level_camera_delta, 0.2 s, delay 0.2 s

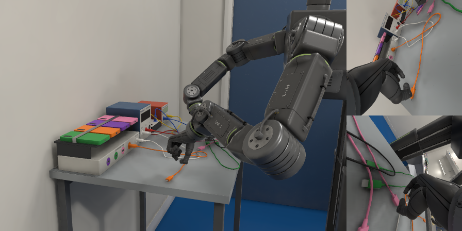R 118 404 1228, -24 91 -35, 78 -4 -62, 6, tips 14 26 90, 15 53 91, 5 37 62, -8 33 56, -18 33 50. L 17 387 968, -28 95 -14, 55 4 -84, 6, tips 15 -26 91, 15 -53 92, 5 -36 62, -8 -34 55, -18 -33 50. Base. Camera 1255, 0 24 97, 100 -1 0

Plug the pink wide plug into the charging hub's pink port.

R506530505500507501499t500499500i500500500m500500500r500500500l500500500 L500500500500500500501t499500500i500500500m500500500r500500500l500500500 B500500500
